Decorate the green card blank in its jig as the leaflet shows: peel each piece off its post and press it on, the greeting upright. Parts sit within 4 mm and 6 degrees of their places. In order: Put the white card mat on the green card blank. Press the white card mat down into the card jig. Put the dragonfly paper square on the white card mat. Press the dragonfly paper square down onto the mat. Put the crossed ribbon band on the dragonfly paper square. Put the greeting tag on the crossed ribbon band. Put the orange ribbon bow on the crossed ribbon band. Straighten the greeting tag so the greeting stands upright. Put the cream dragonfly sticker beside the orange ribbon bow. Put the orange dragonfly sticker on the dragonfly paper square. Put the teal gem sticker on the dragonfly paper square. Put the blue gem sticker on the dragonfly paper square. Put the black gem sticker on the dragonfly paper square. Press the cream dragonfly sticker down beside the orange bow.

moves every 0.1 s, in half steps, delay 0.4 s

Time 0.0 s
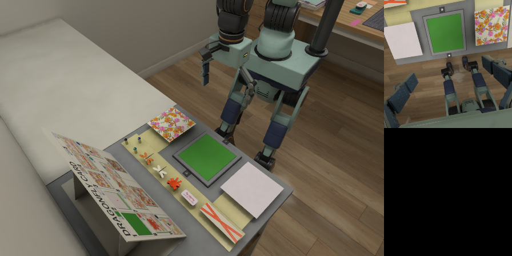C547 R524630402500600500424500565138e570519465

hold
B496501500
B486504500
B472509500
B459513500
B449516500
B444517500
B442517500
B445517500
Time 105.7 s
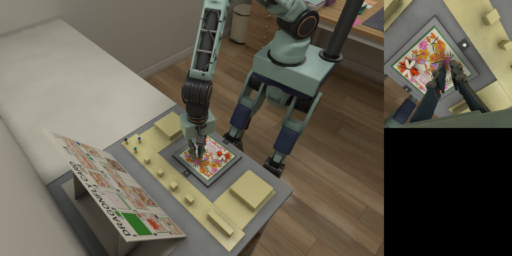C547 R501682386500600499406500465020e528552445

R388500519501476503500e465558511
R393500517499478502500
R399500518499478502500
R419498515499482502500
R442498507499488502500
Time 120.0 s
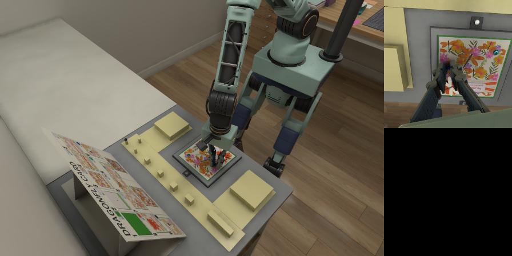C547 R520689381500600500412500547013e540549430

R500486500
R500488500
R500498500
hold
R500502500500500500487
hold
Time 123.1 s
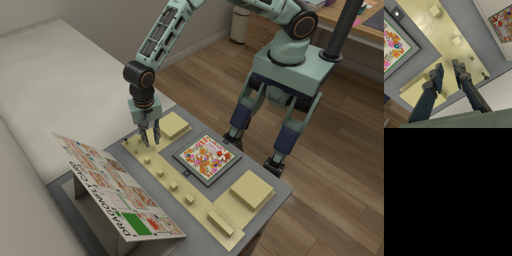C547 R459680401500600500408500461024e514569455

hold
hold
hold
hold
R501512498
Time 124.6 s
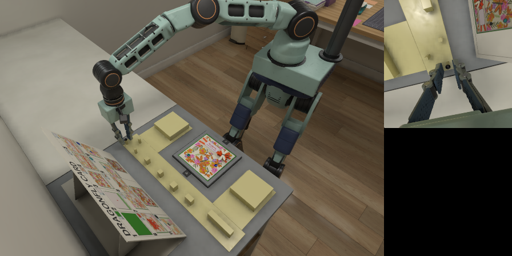C547 R436686408499600500427499431024e507590454

hold
R500498500498500499491
hold
R500500500
hold
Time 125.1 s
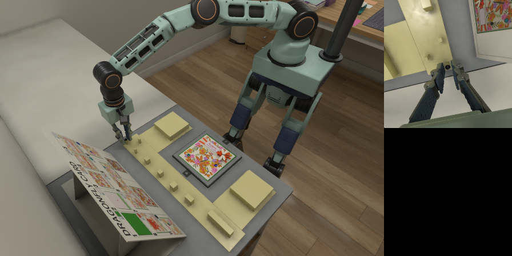C547 R436686408499600500427499431018e507590453

hold
R500500500502500501497
hold
hold
R500490500
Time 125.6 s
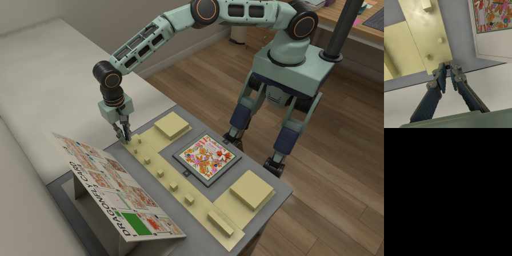C547 R436686408499600500427499431011e507590453

R504478500
R522474498
R543478496
R576490493499500497500e513432534
R607500492e520422534
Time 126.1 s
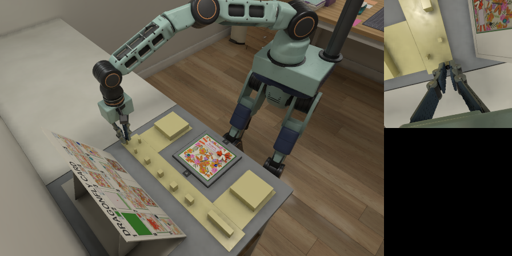C547 R436685408499600500427499431010e507589453

R623504491e529418522
R627504489e533426511
R628506490e535434503
R627508489e535444494
R627506487e536450488
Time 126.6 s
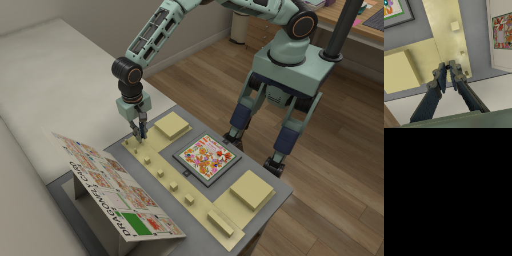C547 R455681406499600500427499431010e511573459

R624506490
R607510492
R581514494
R544520494
R520524497
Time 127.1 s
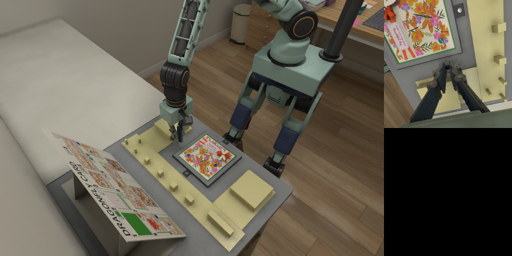C547 R489683402499600500427499431010e521555459

R504518500
hold
hold
hold
R502504501
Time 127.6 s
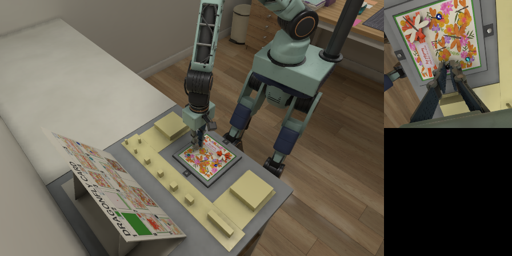C547 R504688401500600500427500431010e526550454

R502508501
R503508499
R501504498500500500503
R500502500
hold
hold
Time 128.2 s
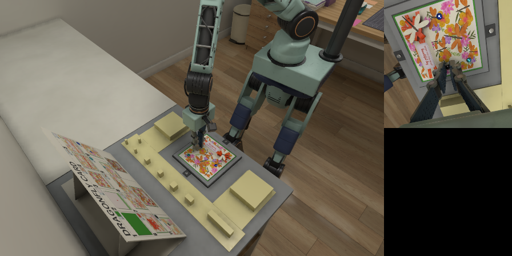C547 R505689401500600500427500431010e525552453

hold
R500492500
R500484500
hold
hold
R500502500
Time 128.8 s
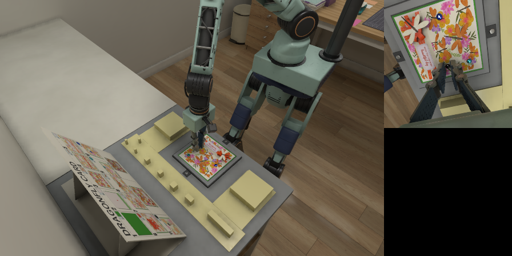C547 R505689401500600500427500431013e525551453

R500502500500500500487
hold
R500500500
hold
R500504500
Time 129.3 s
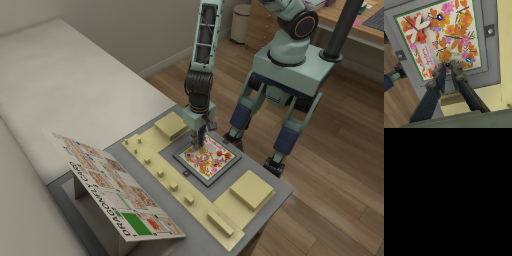C547 R505687401500600500427500431013e526551454

R498514499
R498516499
hold
hold
R500494500
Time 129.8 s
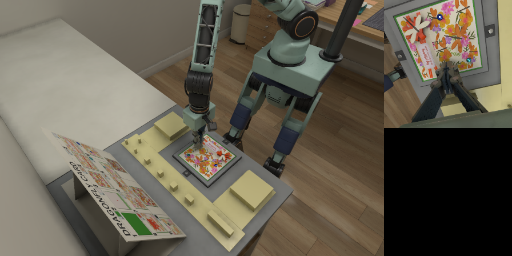C547 R505688401500600500427500431000e526551454

R504482497501502498500
R521474491498516499500
R539474482500532500500
R550484479500552500500
R548494478500566500500
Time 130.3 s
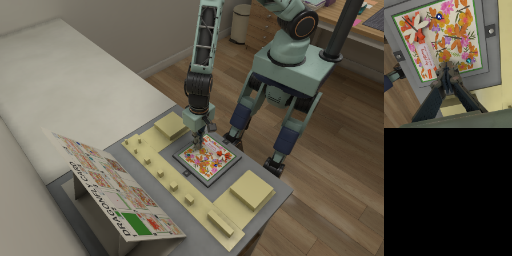C547 R505688401500600500427500431000e525551453

R546498482500572500500
R549498481500572500500
R546498482500568500500
R539500482501560498500
R531504485501548498500
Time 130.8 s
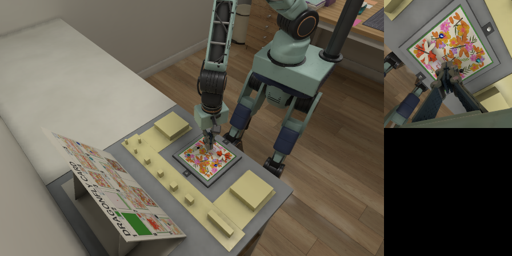C547 R517684396500600499403500475000e536544446

R522508489500532500500
R514512496500518500500
R505514498500508500500
R502512501
hold
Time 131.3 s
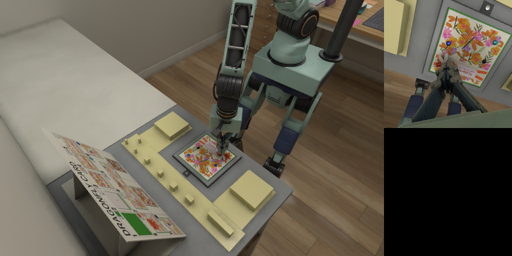C547 R526684391500600500403500523000e543541438

hold
hold
R500502500
R500504500
R500504500
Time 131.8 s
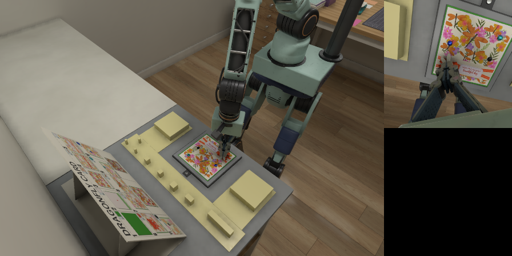C547 R527687391500600499404500528000e544542435

R498502499
hold
hold
hold
R500502500
hold
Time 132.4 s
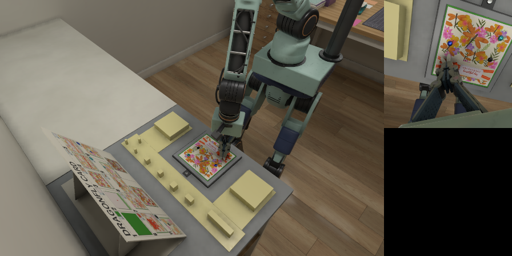C547 R527687391500600499404500528000e544543435

hold
R501502503
R503502504
R502502505
R502502505
R502502505
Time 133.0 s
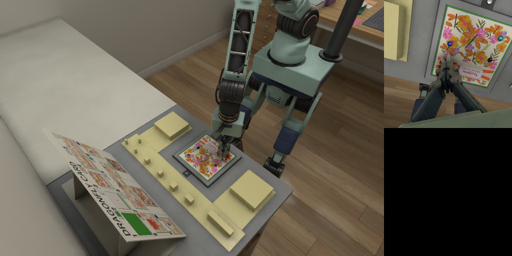C547 R527687391500600499404500528000e544543435

hold
hold
hold
R499488502
R499474502500502500540
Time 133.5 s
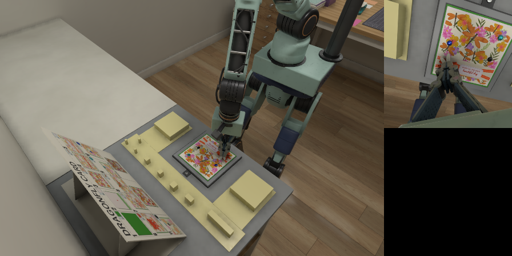C547 R528687392500600499404500528000e544542435

R494462503500500500540
R486456509500500500540e501478537
R478444511500500500540e503474545
R475436514501500498540e511470547
R475432516501500498540
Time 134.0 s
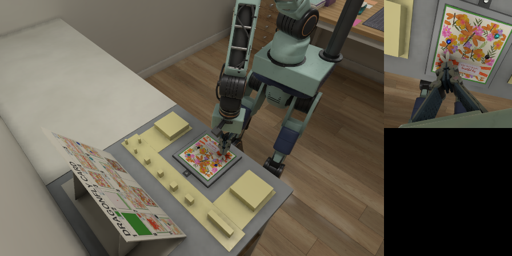C547 R527684392500600499404500528001e545541437

R475432516500500500540
R476436514500500500540
R479442514501500498540
R484456509501500498540
R487470507500500500535
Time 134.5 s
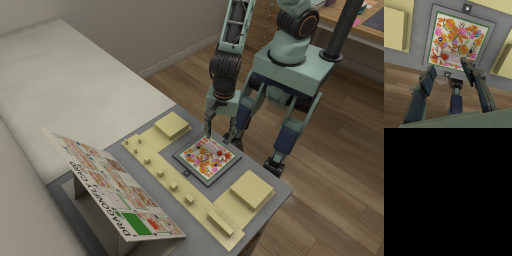C547 R521665396500600499404500528075e549532450

R494484503
R497494501
hold
hold
hold
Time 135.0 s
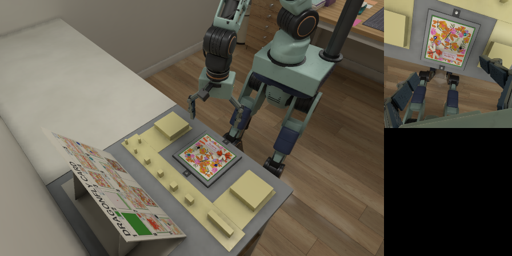C547 R517655399500600499404500528137e553528456

hold
hold
hold
hold
hold
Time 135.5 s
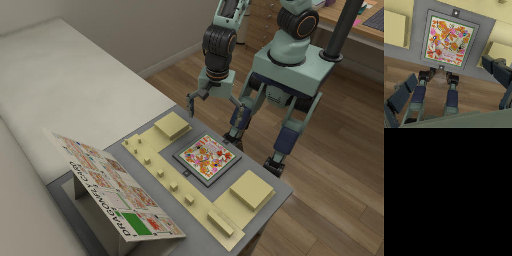C547 R517655399500600499404500528138e553528456

hold
hold
hold
hold
hold
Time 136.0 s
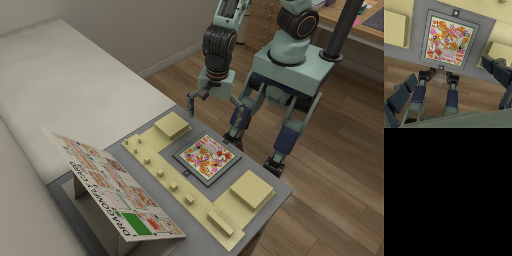C547 R517655399500600499404500528138e553528456

done
